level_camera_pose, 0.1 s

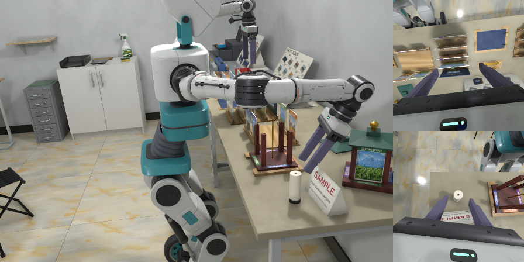R 295 504 934, -50 87 6, 9 -1 100, 66. L 244 341 1770, 0 100 0, -13 0 99, 128. Base. Camera 634, -3 37 93, 100 7 0
R574626483450587506509499600066 L561585692500600500487500599128 B500500500

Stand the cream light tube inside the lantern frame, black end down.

R573628483450587504509500600066 L561585693
